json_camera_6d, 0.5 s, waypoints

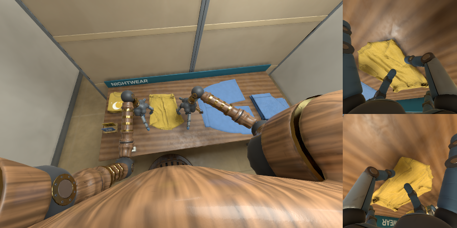R 102 -7 981, -24 47 85, -95 4 -30, 43, tips 0 -31 179, 146 0 157, 0 31 179, -144 0 159. L -206 1 971, 24 39 89, -95 30 13, 40, tips 0 31 178, 144 0 159, 0 -29 178, -142 0 161. Base. Camera 971, 0 -45 -89
{"right": {"position": [0.102, -0.007, 0.981], "rotation": [0.171, 0.880, -0.443, -0.955, 0.037, -0.296], "gripper": 0.043, "thumb": [0.000, -0.031, 0.179], "index": [0.146, 0.000, 0.157], "middle": [0.000, 0.031, 0.179], "ring": [-0.144, 0.000, 0.159]}, "left": {"position": [-0.206, 0.001, 0.971], "rotation": [0.214, 0.873, -0.437, -0.947, 0.296, 0.126], "gripper": 0.040, "thumb": [0.000, 0.031, 0.178], "index": [0.144, 0.000, 0.159], "middle": [0.000, -0.029, 0.178], "ring": [-0.142, 0.000, 0.161]}, "base": [0.000, 0.000, 0.000]}

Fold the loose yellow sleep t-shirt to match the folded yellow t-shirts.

{"right": {"position": [0.107, -0.013, 0.983], "rotation": [0.168, 0.881, -0.443, -0.955, 0.034, -0.294], "gripper": 0.042, "thumb": [0.000, -0.032, 0.179], "index": [0.146, 0.000, 0.157], "middle": [0.000, 0.031, 0.179], "ring": [-0.146, 0.000, 0.157]}, "left": {"position": [-0.202, 0.013, 0.968], "rotation": [0.162, 0.883, -0.442, -0.957, 0.249, 0.146], "gripper": 0.042, "thumb": [0.000, 0.031, 0.179], "index": [0.146, 0.000, 0.157], "middle": [0.000, -0.031, 0.179], "ring": [-0.145, 0.000, 0.158]}, "base": [0.000, 0.000, 0.000]}
